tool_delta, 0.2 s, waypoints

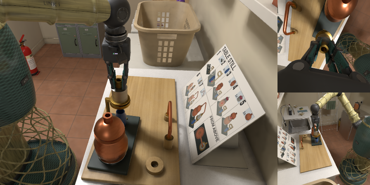R -65 405 568, 0 100 0, -100 0 2, 23. Camera 647, 0 63 78, 100 -1 0

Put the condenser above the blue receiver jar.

R500500502500500500477
